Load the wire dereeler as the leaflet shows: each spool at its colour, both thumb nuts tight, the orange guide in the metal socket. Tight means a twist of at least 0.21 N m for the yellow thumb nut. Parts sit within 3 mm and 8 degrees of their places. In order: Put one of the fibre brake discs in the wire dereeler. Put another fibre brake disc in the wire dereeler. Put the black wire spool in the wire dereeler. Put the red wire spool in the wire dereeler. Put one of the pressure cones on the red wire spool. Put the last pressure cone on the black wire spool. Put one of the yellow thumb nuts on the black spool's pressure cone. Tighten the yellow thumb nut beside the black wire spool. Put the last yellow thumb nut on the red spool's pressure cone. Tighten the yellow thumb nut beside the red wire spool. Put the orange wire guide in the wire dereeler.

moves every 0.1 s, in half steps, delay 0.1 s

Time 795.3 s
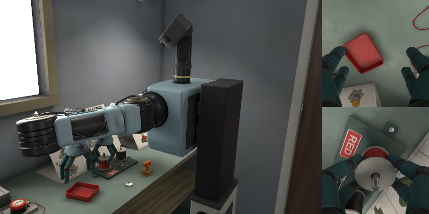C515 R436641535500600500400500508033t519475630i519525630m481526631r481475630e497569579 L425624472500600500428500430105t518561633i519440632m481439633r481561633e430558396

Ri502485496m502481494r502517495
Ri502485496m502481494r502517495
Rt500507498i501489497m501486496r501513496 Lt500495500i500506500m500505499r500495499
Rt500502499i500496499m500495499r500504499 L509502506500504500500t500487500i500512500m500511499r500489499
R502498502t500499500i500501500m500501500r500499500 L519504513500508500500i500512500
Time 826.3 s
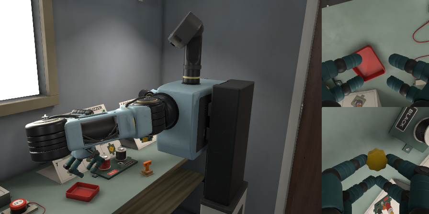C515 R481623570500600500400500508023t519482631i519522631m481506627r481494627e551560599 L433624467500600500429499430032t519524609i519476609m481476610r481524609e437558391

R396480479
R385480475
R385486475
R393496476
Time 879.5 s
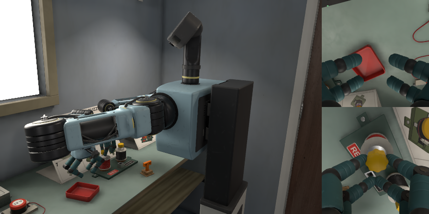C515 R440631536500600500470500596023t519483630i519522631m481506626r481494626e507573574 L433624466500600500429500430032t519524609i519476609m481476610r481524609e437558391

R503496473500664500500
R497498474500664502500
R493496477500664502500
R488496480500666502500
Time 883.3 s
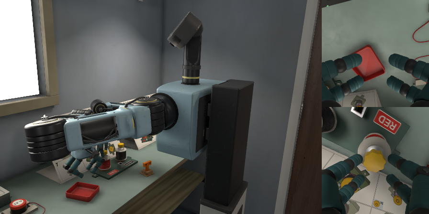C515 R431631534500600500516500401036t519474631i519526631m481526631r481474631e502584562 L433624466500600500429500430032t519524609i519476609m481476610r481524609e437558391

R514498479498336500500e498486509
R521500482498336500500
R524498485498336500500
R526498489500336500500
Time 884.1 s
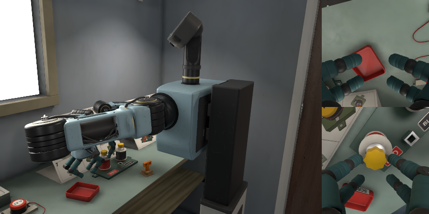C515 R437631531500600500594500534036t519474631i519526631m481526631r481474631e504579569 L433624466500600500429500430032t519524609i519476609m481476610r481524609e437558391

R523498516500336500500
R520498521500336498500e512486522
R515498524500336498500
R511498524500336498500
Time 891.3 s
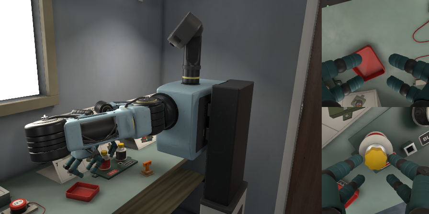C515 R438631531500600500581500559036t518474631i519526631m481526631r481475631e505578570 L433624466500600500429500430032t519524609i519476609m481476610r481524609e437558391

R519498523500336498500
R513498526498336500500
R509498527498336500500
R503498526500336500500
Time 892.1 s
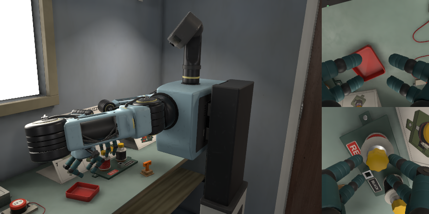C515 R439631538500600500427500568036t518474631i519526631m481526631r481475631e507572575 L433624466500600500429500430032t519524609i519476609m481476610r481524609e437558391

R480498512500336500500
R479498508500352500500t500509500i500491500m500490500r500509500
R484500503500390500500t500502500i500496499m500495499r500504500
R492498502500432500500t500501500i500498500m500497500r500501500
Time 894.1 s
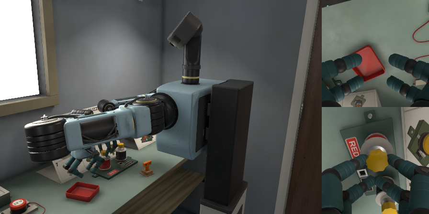C515 R440631537500600500446500584024t519483630i519523631m481505627r481494627e507572575 L433624466500600500429500430032t519524609i519476609m481476610r481524609e437558391

R509498474500664500500
R503498475500664500500
R499500476500666502500
R493500477500666502500
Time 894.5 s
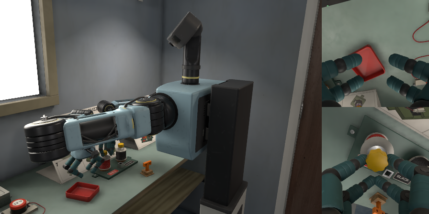C515 R440631533501600500531500595024t519483630i519522631m481505627r481494627e506576573 L433624466500600500429500430032t519524609i519476609m481476610r481524609e437558391

R490500480500666502500
R486498482500664500500
R483498487500664500500
R480498492500664500500
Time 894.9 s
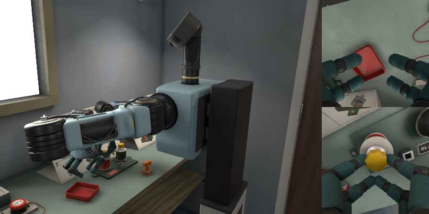C515 R437631531500600500593500537023t519482631i519521631m481505627r481494627e504578569 L433624467500600500429500430032t519524609i519476609m481476610r481524609e437558391

R479500498500664500500e487522466
R480498502500664502500
R481498508500666502500
R484498513500666502500
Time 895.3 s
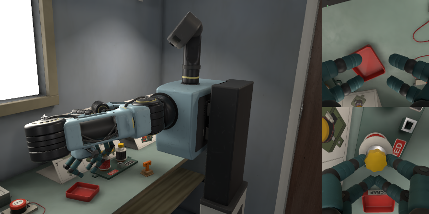C515 R434631531500600500593500463023t519481631i519521631m481505627r481494627e503580565 L433624467500600500429500430032t519524609i519476609m481476610r481524609e437558391

R487500517500666500500i501477491
R492500520500664500500
R496498523500664500500
R503498524500664500500
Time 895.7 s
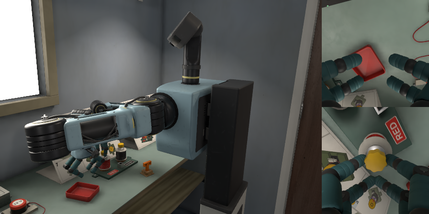C515 R431631535500600500520500402023t518481631i519521631m481505627r481494627e502583562 L433624467500600500429500430032t519524609i519476609m481476610r481524609e437558391

R509498523500666500500
R512498522500662500500t500515495i501480492m500490495r500510495e515532493
R514498518500632500500t500506498i500491497m500496498r500504498
R512500510500590500500t500499500i500501500m500501500r500499500
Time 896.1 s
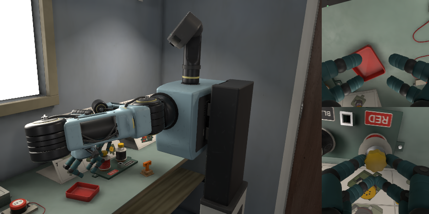C515 R432631538500600500447500415024t518481631i519521631m481505627r481493627e504586562 L433624467500600500429500430032t519524609i519476609m481476610r481524609e437558391

Rt500497500i500503500m500503500r500497500
R505500503500522500500t500495500i500504500m500505500r500496500
Rt500493500i500507500m500514502r500488502
R502498502i500504500m500516503r500486503
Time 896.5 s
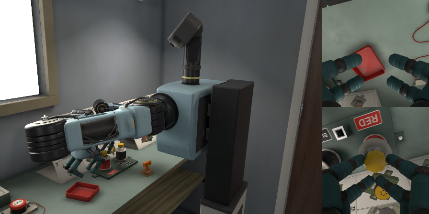C515 R433631539500600500424500434031t518477631i519524631m481508627r481490627e505589561 L433624466500600500429500430032t519524609i519476609m481476610r481524609e437558391

Rt500498500i500501500m500514503r500487503
Rm500509502r500491502
R504498499500496502500m500505501
R499498496500462502500i500499500m500503501
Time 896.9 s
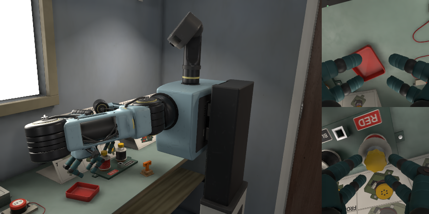C515 R433631539500600500424500435037t518474631i519527631m481524630r481476631e505589561 L433624466500600500429500430032t519524609i519476609m481476610r481524609e437558391

R494500491500418500500
R491500485500378500500r500499500
R492498479500356500500
R495498476500348500500
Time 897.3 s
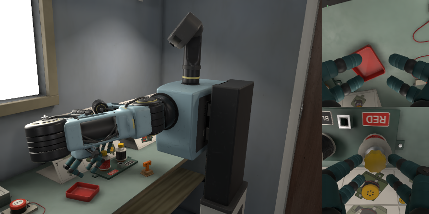C515 R431632537500600500466500406037t518474631i519526631m481526631r481475631e503586562 L433624466500600500429500430032t519524609i519476609m481476610r481524609e437558391

R501498475500346500500
R508498476500346500500
R512498477500346500500
R517498480498346500500
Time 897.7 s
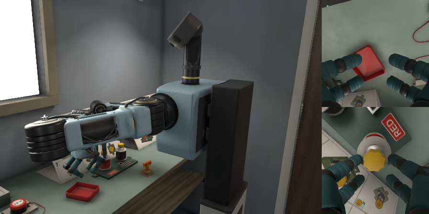C515 R432631533500600500546500411037t518474631i519526631m481526631r481474631e502582563 L433624466500600500429500430032t519524609i519476609m481476610r481524609e437558391

R519498484498346500500
R524498487498346500500e505490515
R525500491500346500500e507492517
R528498497500346500500
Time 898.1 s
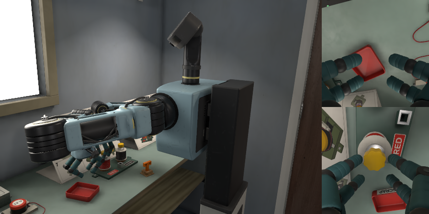C515 R434631531500600500597500474037t518474631i519526631m481526631r481474631e503580565 L433624466500600500429500430032t519524609i519476609m481476610r481524609e437558391

R529500501500346500500
R528498507500346500500
R525500512500346500500
R523498516500346500500
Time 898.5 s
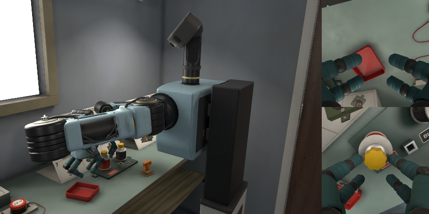C515 R438631531500600500585500553037t518474631i519526631m481526631r481474631e505578570 L433624466500600500429500430032t519524609i519476609m481476610r481524609e437558391

R520498519500344498500
R515498524500344498500
R510500522500344498500
R505498526500346500500
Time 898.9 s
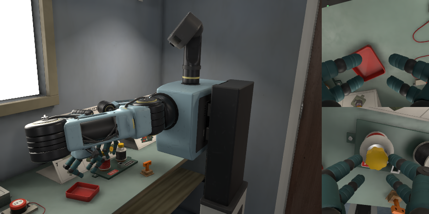C515 R440631534500600501517499598037t518474631i519526631m481526631r481474631e506574573 L433624466500600500429500430032t519524609i519476609m481476610r481524609e437558391

R501500524498346500500
R495498525498346500500
R490500522500348500500t500503500i500496500m500496500r500503500
R491498516500378500500t500512500i500488500m500488500r500511500
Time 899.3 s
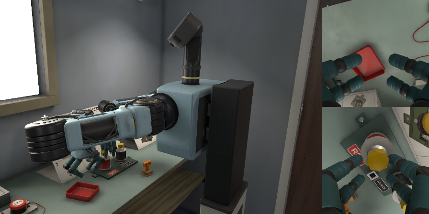C515 R440632538500600500440500580036t518474631i519526631m481525631r481475631e507571575 L433624466500600500429500430032t519524609i519476609m481476610r481524609e437558391

R494498509500416500500i500488500r500511500
R497498505500454500500t500500499i500497499m500498499r500502499
Rt500507496i500482492m500487494r500512494
R502500500t500518490i500466482m500474484r500526485
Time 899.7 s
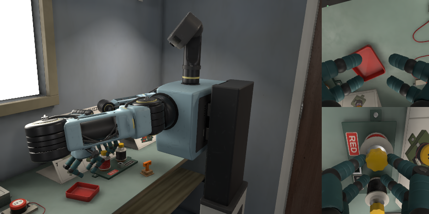C515 R438631539500600500415500553027t518480630i519523632m481516630r481483630e506570575 L433624466500600500429500430032t519524609i519476609m481476610r481524609e437558391

Rt500525487i500459474m500466477r500534478
Rt500523488i500461476m500476483r500525484
Rt501526488i500458475m500476485r500524485
R506496499500504500500i500458474
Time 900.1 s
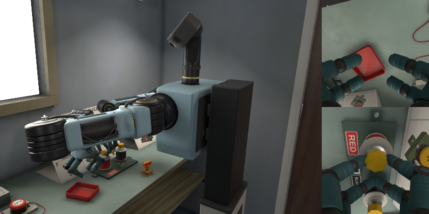C515 R438632539500600500414500552022t518482629i519521631m481504625r481494625e506570575 L433624466500600500429500430032t519524609i519476609m481476610r481524609e437558391

R509496494500540500500
R514496489500586500500t500525488m500476483r500524484e506516499
R517496482498626500500
R516498477498650500500
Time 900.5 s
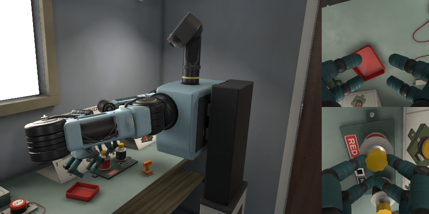C515 R439632538500600500436500577022t519482629i519521631m481504626r481494626e507572575 L433624467500600500429500430032t519524609i519476609m481476610r481524609e437558391

R511496473500660500500
R507498472500662500500
R501496471500664500500
R495498474500664502500
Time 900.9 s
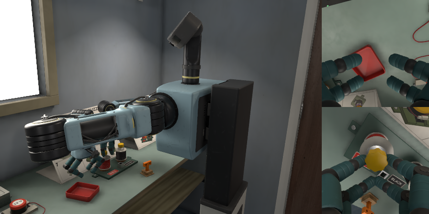C515 R440632534501600500515500599022t519482629i519521631m481504626r481494626e506575573 L433624466500600500429500430032t519524609i519476609m481476610r481524609e437558391

R491498475500664502500
R486498480500664502500
R483496485500664500500e488524470
R482496489500664500500
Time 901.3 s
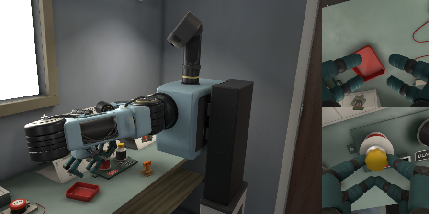C515 R438632531500600500585500553022t519482629i519520631m481504626r481494626e504577569 L433624466500600500429500430032t519524609i519476609m481476610r481524609e437558391

R480498494500664500500
R480498500500664502500
R481496506500664502500
R482496510500664502500
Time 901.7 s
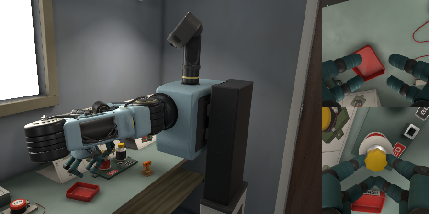C515 R434632531500600500595500470022t519482630i519520631m481504626r481494626e503580565 L433624466500600500429500430032t519524609i519476609m481476610r481524609e437558391

R485498515500664500500
R489498518500664500500
R494498522500658500500
R498498521502652500500e503520485
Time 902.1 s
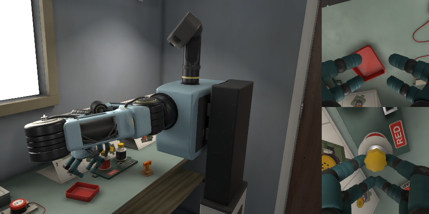C515 R431632533500600499549500413022t518481630i519520630m481504626r481494626e502582564 L433624466500600500429500430032t519524609i519476609m481476610r481524609e437558391

R504496522500646500500
R508498521500642500500
R512498520500642500500
R514498518500638500500
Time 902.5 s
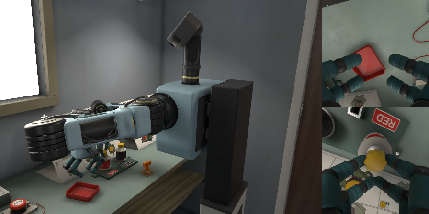C515 R431632537500600500467500406022t518482630i519520630m481504626r481494626e504586562 L433624467500600500429500430032t519524609i519476609m481476610r481524609e437558391

R513496514500608500500
R510496508500568500500
hold
hold
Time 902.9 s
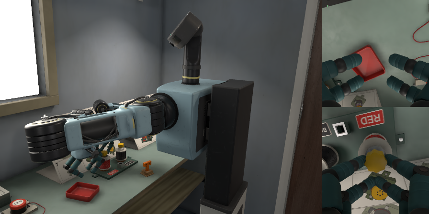C515 R433632539500600500429500430022t517482630i519520630m481504626r481494626e505588562 L433624466500600500429500430032t519524609i519476609m481476610r481524609e437558391

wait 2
Rt501523490i500464480m500479486r500521487
Rt501510497i500483494m500491495r500509495
R504494499t500499500i500501500m500501500r500499500
R504490501
R504472501500500500500
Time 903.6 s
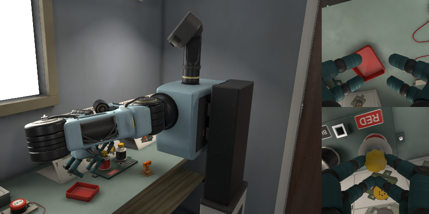C515 R433632539500600500428500431024t517481630i519521631m481505626r481493626e505588562 L433624466500600500429500430032t519524609i519476609m481476610r481524609e437558391

R510454500500494500500
R536440497500476500500
R568438493500454500500
R604454490500430500500t501501500i500498500m500508502r500494502e549498566
